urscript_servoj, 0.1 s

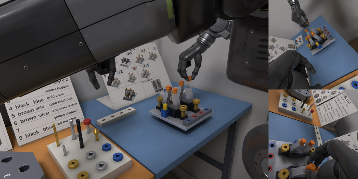R joints 38 37 -38 107 70 -78 -24, 425 -119 181, 0 0 -100, 34 94 0, 8, tips 16 34 124, 24 59 125, 5 56 125, -10 43 56, -22 42 51. L joints 32 67 -26 116 98 -76 -39, 361 264 251, 0 1 -100, -26 96 1, 14, tips 15 -26 124, 15 -67 126, 6 -43 74, -10 -40 66, -21 -39 59. Torso joints 397. Base. Camera -147 421 425, 84 -42 -36, -46 -89 -4
servoj([0.6634, 0.6493, -0.6667, 1.8717, 1.2215, -1.3603, -0.4274]) # right
rq_move(233) # right
set_thumb([0.016, 0.034, 0.124]) # right
set_index([0.024, 0.059, 0.125]) # right
set_middle([0.005, 0.056, 0.125]) # right
set_ring([-0.010, 0.043, 0.056]) # right
set_little([-0.022, 0.042, 0.051]) # right
servoj([0.5512, 1.1659, -0.4486, 2.0299, 1.7125, -1.3349, -0.6769]) # left
rq_move(219) # left
set_thumb([0.015, -0.026, 0.124]) # left
set_index([0.015, -0.067, 0.126]) # left
set_middle([0.006, -0.043, 0.074]) # left
set_ring([-0.010, -0.040, 0.066]) # left
set_little([-0.021, -0.039, 0.059]) # left
set_torso([0.397])
set_base([0.000, 0.000, 0.0000])

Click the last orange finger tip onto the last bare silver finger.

servoj([0.6554, 0.6394, -0.6768, 1.8442, 1.2333, -1.3479, -0.4765]) # right
rq_move(255) # right
set_thumb([0.016, 0.047, 0.120]) # right
set_index([0.022, 0.053, 0.123]) # right
set_middle([0.006, 0.049, 0.121]) # right
set_index([0.014, -0.066, 0.126]) # left
set_base([0.000, 0.000, -0.0001])
